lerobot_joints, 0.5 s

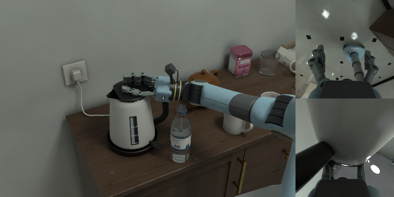R joints 14 40 54 151 -48 49, 597 -515 241, 92 37 10, -33 90 -29, 22. L joints 53 0 62 0 -115 0, 613 242 253, 0 0 -100, 0 -100 0, 104. Torso joints 558. Camera 118 247 849, 37 -71 -59, -89 -45 -3
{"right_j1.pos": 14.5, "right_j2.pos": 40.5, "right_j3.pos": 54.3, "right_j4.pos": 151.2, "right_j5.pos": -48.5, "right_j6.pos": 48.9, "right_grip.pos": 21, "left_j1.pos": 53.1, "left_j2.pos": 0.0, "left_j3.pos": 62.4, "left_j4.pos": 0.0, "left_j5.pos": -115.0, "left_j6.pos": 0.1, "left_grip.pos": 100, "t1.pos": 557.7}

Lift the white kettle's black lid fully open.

{"right_j1.pos": 18.5, "right_j2.pos": 37.6, "right_j3.pos": 45.9, "right_j4.pos": 156.4, "right_j5.pos": -56.6, "right_j6.pos": 43.6, "right_grip.pos": 0, "left_j1.pos": 53.3, "left_j2.pos": -0.1, "left_j3.pos": 62.0, "left_j4.pos": -0.1, "left_j5.pos": -114.8, "left_j6.pos": 0.1, "left_grip.pos": 100, "t1.pos": 557.5}
